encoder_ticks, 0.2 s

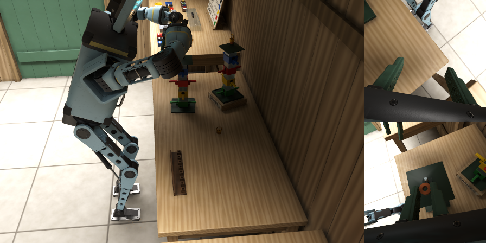R joints 142 32 -96 115 -64 47 1, 409 37 1157, 9 66 -75, 99 -15 -1, 19. L joints 94 82 -70 112 -68 100 -109, 339 395 973, -33 -28 -90, -63 77 -1, 72. Torso joints 435. Base. Camera 287 -1628 1968, 6 79 -61, 100 -8 -1
3660,2407,959,3358,1314,2579,2058,19,3117,2986,1248,3325,1278,3184,808,72,435,0,0,2048

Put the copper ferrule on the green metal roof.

3659,2365,970,3361,1310,2568,2072,1,3117,2986,1248,3326,1278,3184,809,72,435,0,0,2048
